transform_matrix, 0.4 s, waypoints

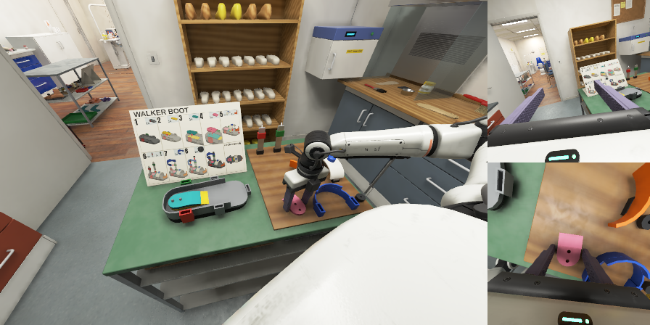R 310 -395 22, 0 0 -100, -20 -98 0, 70. L 364 393 360, 85 -52 -7, -52 -85 -6, 128. Base. Head -35 42. Camera 139 -48 525, 61 -42 -67, -57 -82 0
right matrix: 0.980 -0.201 -0.001 0.310 -0.201 -0.980 -0.001 -0.395 -0.001 0.002 -1.000 0.022; gripper: 0.070
left matrix: 0.030 -0.521 0.853 0.364 -0.085 -0.852 -0.517 0.393 0.996 -0.057 -0.070 0.360; gripper: 0.128
base: 0.000 0.000 0.000
head: -0.606 0.730

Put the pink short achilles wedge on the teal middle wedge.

right matrix: 0.980 -0.201 0.000 0.310 -0.201 -0.980 -0.002 -0.395 0.000 0.002 -1.000 0.022; gripper: 0.030
left matrix: 0.030 -0.519 0.854 0.364 -0.085 -0.853 -0.515 0.393 0.996 -0.057 -0.070 0.360
head: -0.603 0.730
